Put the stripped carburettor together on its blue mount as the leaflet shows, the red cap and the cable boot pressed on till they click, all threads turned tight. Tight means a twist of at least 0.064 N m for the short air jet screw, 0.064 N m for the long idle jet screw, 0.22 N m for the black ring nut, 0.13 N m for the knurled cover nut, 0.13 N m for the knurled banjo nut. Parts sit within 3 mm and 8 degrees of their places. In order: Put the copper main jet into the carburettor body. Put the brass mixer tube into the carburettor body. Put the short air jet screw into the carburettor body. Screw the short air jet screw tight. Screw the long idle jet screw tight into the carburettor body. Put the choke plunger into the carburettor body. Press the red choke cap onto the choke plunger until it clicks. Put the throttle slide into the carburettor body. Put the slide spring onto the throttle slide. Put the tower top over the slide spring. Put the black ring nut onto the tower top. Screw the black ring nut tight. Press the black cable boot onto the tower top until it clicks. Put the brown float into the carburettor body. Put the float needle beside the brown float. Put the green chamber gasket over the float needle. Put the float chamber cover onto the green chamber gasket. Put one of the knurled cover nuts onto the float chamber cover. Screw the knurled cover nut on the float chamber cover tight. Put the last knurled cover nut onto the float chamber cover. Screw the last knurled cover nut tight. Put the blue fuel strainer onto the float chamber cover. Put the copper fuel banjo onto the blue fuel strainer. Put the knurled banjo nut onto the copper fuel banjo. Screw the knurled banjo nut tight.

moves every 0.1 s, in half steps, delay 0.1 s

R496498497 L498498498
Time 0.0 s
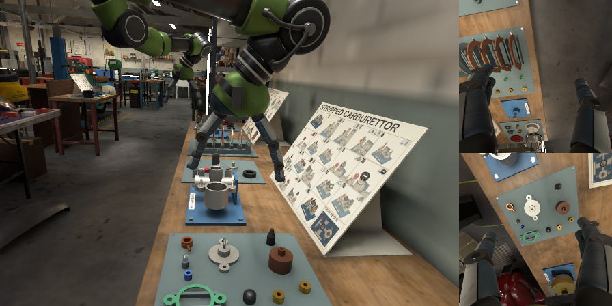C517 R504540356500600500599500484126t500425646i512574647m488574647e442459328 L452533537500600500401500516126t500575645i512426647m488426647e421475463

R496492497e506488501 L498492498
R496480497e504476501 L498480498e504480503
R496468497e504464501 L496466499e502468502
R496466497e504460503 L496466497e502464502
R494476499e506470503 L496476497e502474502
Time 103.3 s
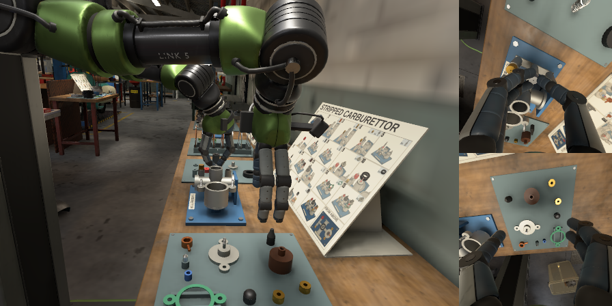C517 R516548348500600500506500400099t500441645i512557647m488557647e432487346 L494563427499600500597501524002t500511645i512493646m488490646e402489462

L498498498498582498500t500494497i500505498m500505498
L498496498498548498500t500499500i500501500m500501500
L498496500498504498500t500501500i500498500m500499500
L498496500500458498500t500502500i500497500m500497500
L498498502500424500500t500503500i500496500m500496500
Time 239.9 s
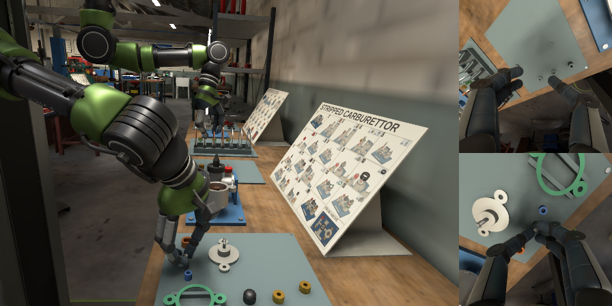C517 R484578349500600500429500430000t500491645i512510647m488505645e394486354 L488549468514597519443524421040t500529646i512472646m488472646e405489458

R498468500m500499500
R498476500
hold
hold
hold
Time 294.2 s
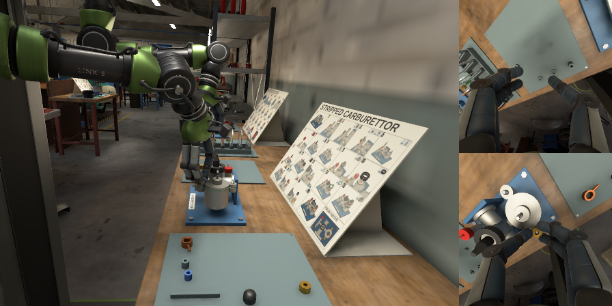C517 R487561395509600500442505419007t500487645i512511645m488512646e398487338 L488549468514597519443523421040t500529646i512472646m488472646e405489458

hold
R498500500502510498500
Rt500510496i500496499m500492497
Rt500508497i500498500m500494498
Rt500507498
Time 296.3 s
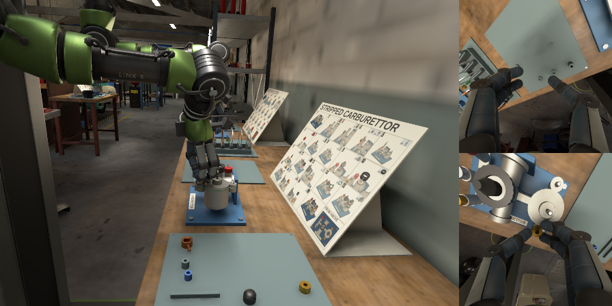C517 R486560395510599501553496415011t500486646i512516647m488513647e411489347 L487549468514597519443524421040t500529646i512472646m488472646e404489458

R500500500508584500500t500505497i500495498m500494498
R502498500510604501500i500496499
R502498498512608499500t500506498i500496499m500494498
R502498498512610499500t500508498i500495499m500493498
R500498498512606499500t500509496m500492497
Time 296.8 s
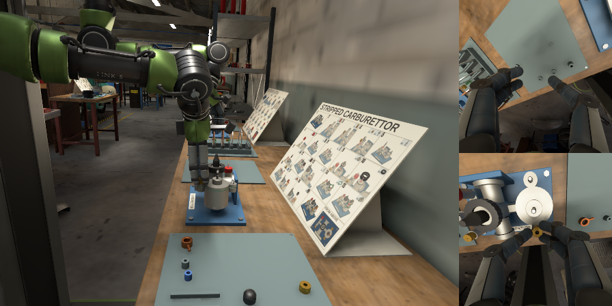C517 R486561395509600500487501401009t500487645i512513646m488511646e401488342 L487549468514597519443524421040t500529646i512472646m488472646e404489458

R500500498510598499500t500511495i500495498
R500500498508588498500t500513495i500494498m500492497
R500498498506564496500m500492497
R500498498504534496500t500511495
R498496498502512498500t500505498i500497499m500496499
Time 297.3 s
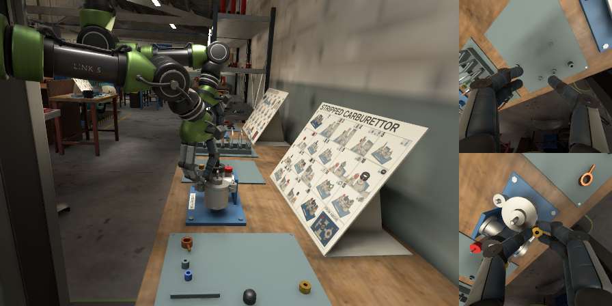C517 R487561395510599500428507431007t500488645i512513646m488511646e397486337 L487549468514597519443523421040t500529646i512472646m488472646e405489458

Rt500499500i500500499m500500499
R498496498498478500500t500498500i500502500m500501500
R498498498494448500500t500497500i500503500m500503500
R498498500492422500500i500502500m500502500
R496498502490404499500i500500499
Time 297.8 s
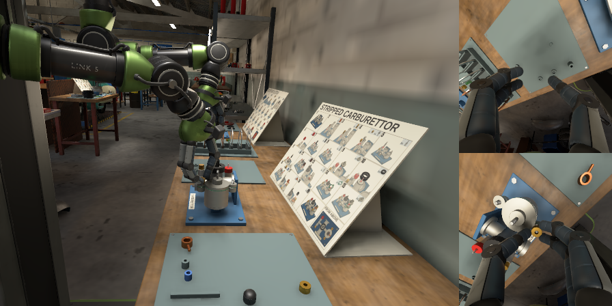C517 R487560394510599500440506420013t500484645i512515646m488513646e398487339 L488549468514597519443524421040t500529646i512472646m488472646e405489458

R496498502490394499500i500499500
R496498502490390499500
R498498502490390499500
R498498502490390501500i500501501m500502500
R498498500490402501500t500505500i500497501m500496500
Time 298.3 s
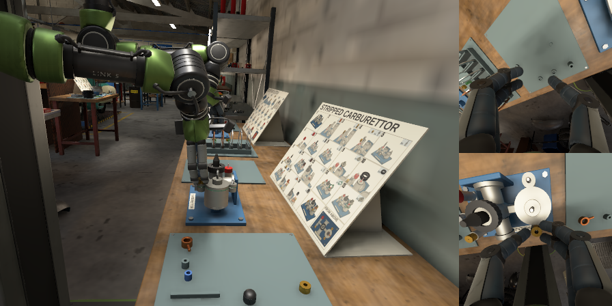C517 R486560395511599500519498402014t500483645i512515646m488514646e406488345 L488549468514597519443524421040t500529646i512472646m488472646e405489458

R496500500494436502500m500498500
R496502498t500505500i500495500m500501500
Rt500499500i500497500
R498502498500510500500t500504498i500496498m500495498
R498502500504546500500t500509496i500493497m500492498
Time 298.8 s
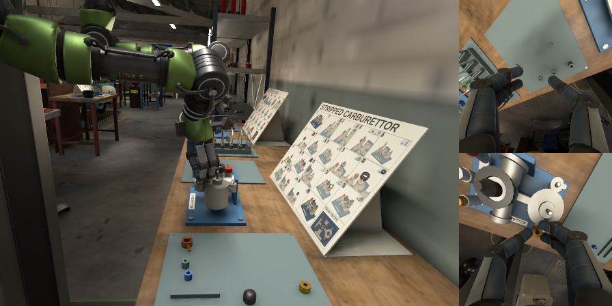C517 R486560395511599501553495415011t500486646i512513647m488515647e411489347 L487549468514597519443524421040t500529646i512472646m488472646e404489458

R500500500508580500500t500508497i500495498
R500500500510602501500t500508497i500495498m500493498
R500500498512608501500t500509496i500494497m500492497
R500500498512610501500t500511496i500493497m500491497
R498500498512608499500t500512495i500492497m500490497
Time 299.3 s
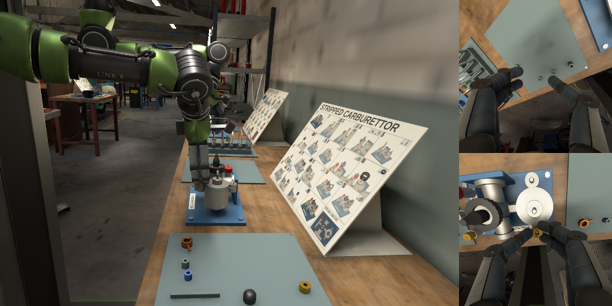C517 R486561395510600500490501401007t500487645i512511646m488513646e401488342 L487549468514597519443524421040t500529646i512472646m488472646e404489458

R498500498510600499500
R498500498510592499500
R498498500508568498500i500494498m500492497
R498498500506538496500
hold
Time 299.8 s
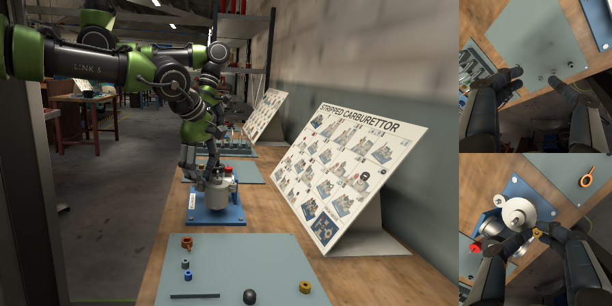C517 R487561395509600500429507430007t500487645i512511646m488512646e397487337 L488549468514597519443524421040t500529646i512472646m488472646e405489458

hold
Rt500509497i500496499m500494498
Rt500508497
Rt500504498i500498499m500497499
R498498500t500500499i500500499m500499500
R498498500498482500500t500499500i500501500m500501500
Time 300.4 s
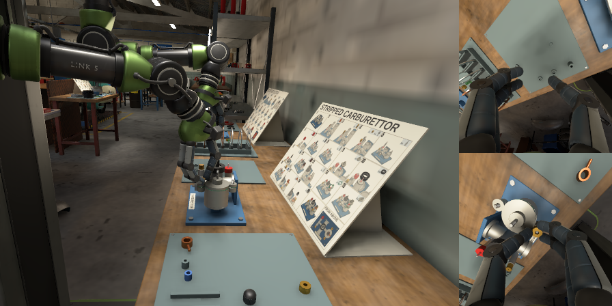C517 R487561395510599501427508432009t500486645i512511646m488513647e397486337 L488549468514597519443524421040t500529646i512472646m488472646e405489458

R496498500494452500500t500498500i500503500m500503500
R496498500492424500500t500498500i500503500
R496498502490406499500
R498498502490396499500
R498498502490392499500
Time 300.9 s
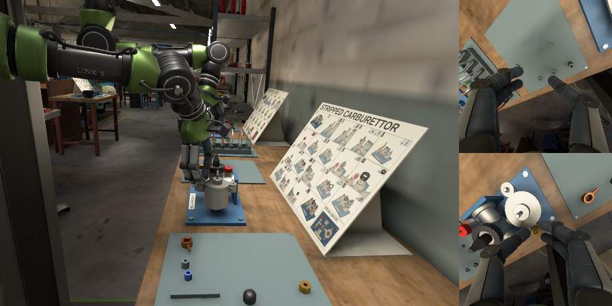C517 R486561395510599500474502403015t500483645i512514646m488516647e400487341 L487549468514597519443524421040t500529646i512472646m488472646e405489458

R500496502490390499500
R498498500490390499500i500501500m500501500
R498498500490398499500t500504500i500496501m500495500
R496500498494432502500i500496501
R498502498496468502500t500504500i500496500m500495500
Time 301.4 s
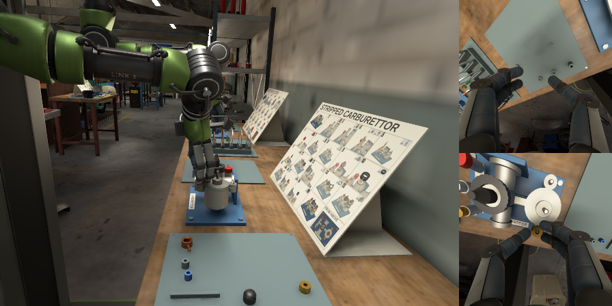C517 R486560395511599501550495414011t500486645i512514647m488514647e410489346 L488549468514597519443524421040t500529646i512472646m488472646e404489458

Rt500501500i500498499m500499499
R498502500500508500500t500505498i500495498m500496498
R498502500504542500500t500510496i500492497m500492497
R500500500508578500500t500512494i500490496m500490496
R500500500510602501500i500490496
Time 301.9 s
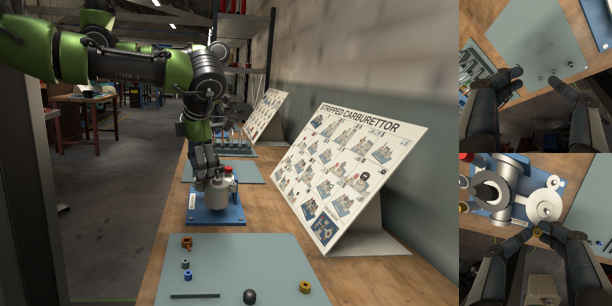C517 R486561395510599501533497406007t500487645i512512646m488512646e408489346 L487549468514597519443524421040t500529646i512472646m488472646e404489458

R500500498512610501500m500490496
R500498498512610499500
R500500498512608499500m500491497
R500500498510600499500
R498498498510592499500
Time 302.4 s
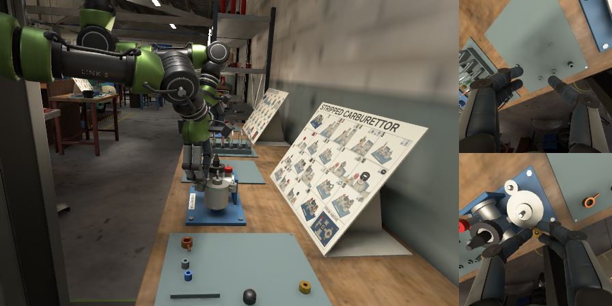C517 R487561395509600500452504413007t500487645i512511646m488511646e398487340 L487549468514597519443524421040t500529646i512472646m488472646e405489458

R500498500508570498500
R500498500506540496500
Rt500506498i500496499m500496499
R498496500500504498500t500499500i500499500m500499500
R498496500498484500500t500498500i500501500m500501500
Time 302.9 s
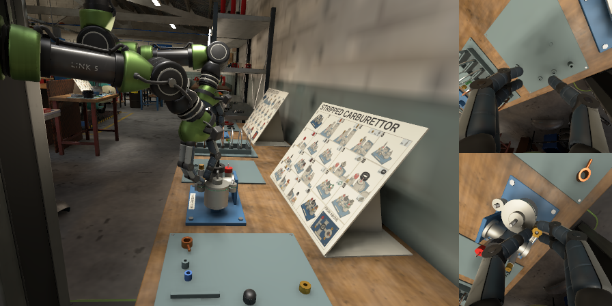C517 R487560395510599501427508432009t500486645i512511646m488512647e397486337 L487549468514597519443524421040t500529646i512472646m488472646e405489458

R498498500494456500500t500497500i500503500m500502500
R498498500492428500500m500502499
R498498502492408500500
R498498504492396500500
R498498502490392499500t500501500i500502500m500502500
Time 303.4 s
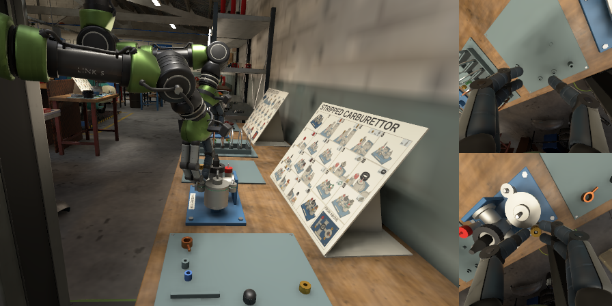C517 R486560395510599500473503404014t500483645i512514646m488514646e400487341 L487549468514597519443524421040t500529646i512472646m488472646e405489458

R498498502490390499500t500500501m500503501
R496498500490390499500t500500501
R496498500490396499500t500503500i500496500m500497500
R496500498492428500500t500505500m500496500
R498502498t500505500i500495500m500495500
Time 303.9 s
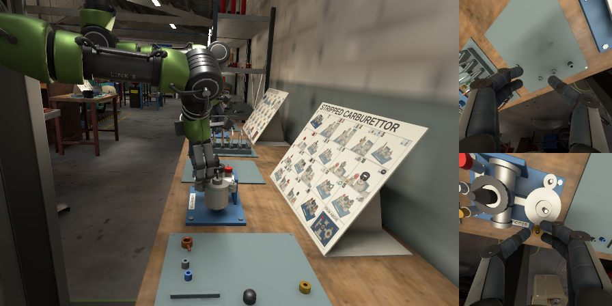C517 R486560395511599501550495413011t500485645i512514647m488514646e410489346 L488549468514597519443524421040t500529646i512472646m488472646e404489458

R498502498498490502500t500505500i500501500m500501500
R498502500500504502500t500503498i500498499m500498499
R500502500504538500500t500507496i500494497m500494497
R500502498508576500500t500511494i500489496m500490496
R500500498510600501500t500511495m500490496
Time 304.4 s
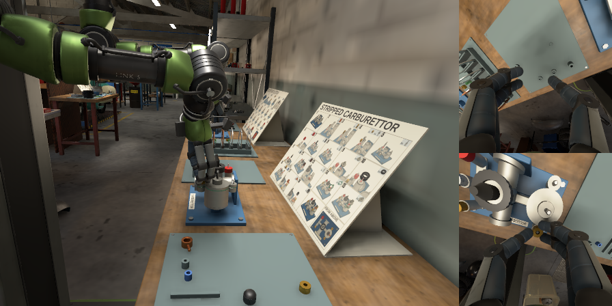C517 R486561395511599501534497406007t500488645i512512646m488513646e408489346 L487549468514597519443524421040t500529646i512472646m488472646e404489458

R500500498512608501500
R500498498512610501500i500492497m500491497
R500500498512608499500
R498500498510602499500
R498500498510592499500
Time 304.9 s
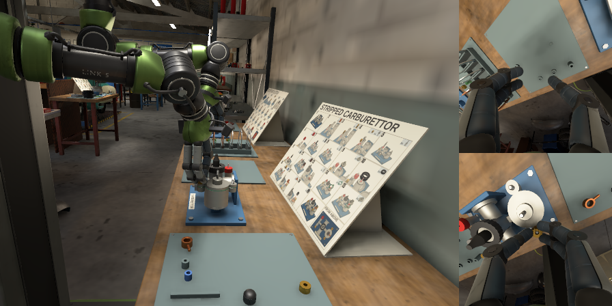C517 R487561395510600500453505412007t500487645i512511646m488512645e398487340 L487549468514597519443524421040t500529646i512472646m488472646e405489458

R498498498508574498500
R498498500506544498500
hold
R498500500
hold
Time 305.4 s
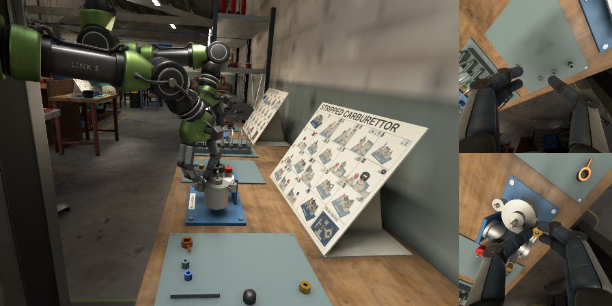C517 R487561395510599501426508433007t500487645i512511646m488512646e397486337 L488549468514597519443524421040t500529646i512472646m488472646e405489458

hold
R498498500t500507498i500496499m500496499
R498496500498494500500t500501500i500499500m500499500
R496498500496470500500t500499500i500501500m500501500
R496498500494440500500t500498500i500503500m500502500
R496498500492416500500
R496498502492402498500t500500499m500502500
